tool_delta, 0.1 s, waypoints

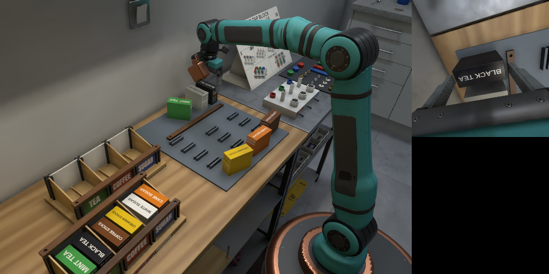R 42 694 1247, 0 100 0, 77 0 -64, 104. Camera 780, 3 62 79, 100 -5 0

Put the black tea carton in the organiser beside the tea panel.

R500500500500499500494
